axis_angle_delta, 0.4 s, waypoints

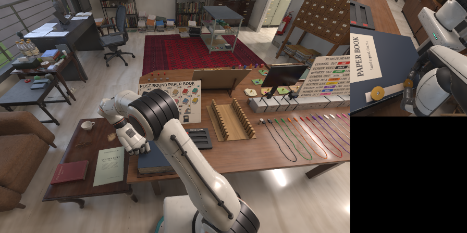R 449 309 78, 0 0 -100, -69 -73 0, 8, tips 22 45 154, 26 85 156, 9 64 89, -14 60 80, -31 59 72. Base. Camera 20 152 802, 68 -5 -73, -8 -100 0

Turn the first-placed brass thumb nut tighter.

position: 0.3 0.2 0.1; rotation: 0.00 0.02 -1.00 26.8; gripper: 0.0; thumb: 0.6 1.5 -0.7; index: 0.3 -1.5 -0.8; middle: 0.0 0.0 0.0; ring: 0.0 0.0 0.0; little: 0.1 0.0 0.0
base: 0.0 0.0 0.0
